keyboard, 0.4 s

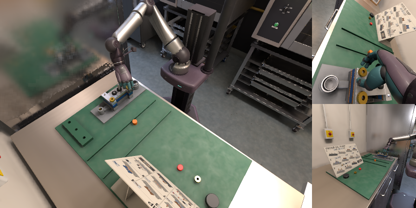R -140 705 658, 0 100 0, 48 0 -88, 38, tips 15 20 124, 24 74 126, 6 73 125, -10 40 66, -22 39 58. Base. Camera 817, 2 79 61, 100 -2 0

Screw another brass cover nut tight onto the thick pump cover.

> a1 q17
